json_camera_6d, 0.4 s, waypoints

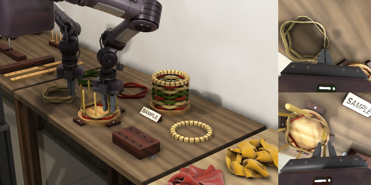R -117 62 1807, 1 92 39, 91 15 -39, 22. L -291 0 2013, 1 92 39, 99 5 -14, 2. Base. Camera 821, -1 -92 -39
{"right": {"position": [-0.117, 0.062, 1.807], "rotation": [0.420, -0.357, 0.834, 0.908, 0.153, -0.391], "gripper": 0.022}, "left": {"position": [-0.291, 0.000, 2.013], "rotation": [0.151, -0.385, 0.910, 0.988, 0.050, -0.143], "gripper": 0.002}, "base": [0.000, 0.000, 0.000]}

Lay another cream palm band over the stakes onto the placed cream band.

{"right": {"position": [-0.120, 0.034, 1.798], "rotation": [0.420, -0.356, 0.835, 0.908, 0.153, -0.391], "gripper": 0.022}, "left": {"position": [-0.289, -0.011, 2.009], "rotation": [0.151, -0.384, 0.911, 0.988, 0.052, -0.142], "gripper": 0.000}, "base": [0.000, 0.000, 0.000]}
